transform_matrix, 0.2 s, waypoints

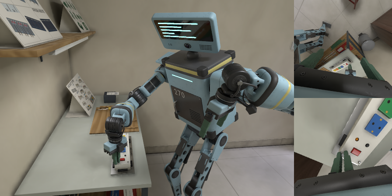R 569 37 60, -1 1 -100, -95 -31 0, 8. L 340 401 362, 4 -25 -97, 98 18 0, 110. Base. Camera 881 819 715, -50 -79 -35, -85 52 2
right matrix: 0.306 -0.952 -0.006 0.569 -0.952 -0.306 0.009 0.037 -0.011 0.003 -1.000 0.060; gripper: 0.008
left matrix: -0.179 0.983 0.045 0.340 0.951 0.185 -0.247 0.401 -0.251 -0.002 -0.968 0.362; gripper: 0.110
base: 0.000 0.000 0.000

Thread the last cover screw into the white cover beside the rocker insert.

right matrix: -0.159 -0.987 -0.002 0.569 -0.987 0.159 0.002 0.036 -0.002 0.002 -1.000 0.059; gripper: 0.000
left matrix: -0.179 0.983 0.045 0.341 0.951 0.185 -0.247 0.401 -0.251 -0.001 -0.968 0.363
